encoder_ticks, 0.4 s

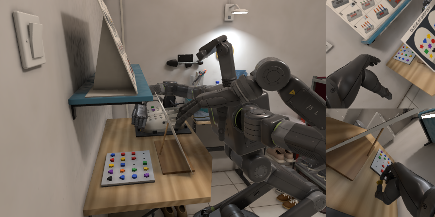R joints 100 65 -80 116 115 -53 -45, 469 -152 67, 18 17 -97, 6 98 18, 6, tips 18 31 106, 18 60 108, 6 44 66, -10 41 60, -21 41 54. L joints 96 104 -35 120 122 -76 -2, 354 363 279, 24 -14 -96, -83 48 -28, 96, tips 15 12 123, 21 -106 124, 4 -106 125, -13 -107 122, -28 -104 102. Torso joints 132. Base. Camera 569 913 514, -19 -94 -29, -98 20 -1
3186,2784,1135,3366,3352,1444,1537,6,18,31,106,18,60,108,6,44,66,-10,41,60,-21,41,54,3143,3230,1654,3411,3438,1188,2027,96,15,12,123,21,-106,124,4,-106,125,-13,-107,122,-28,-104,102,132,0,0,2048

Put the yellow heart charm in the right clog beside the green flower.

3238,2919,1145,3487,3230,1443,1777,3,17,32,105,19,57,106,6,44,67,-10,41,60,-21,40,54,3142,3230,1655,3411,3437,1188,2027,96,15,12,123,21,-106,124,4,-106,125,-13,-107,122,-28,-104,102,132,0,0,2048
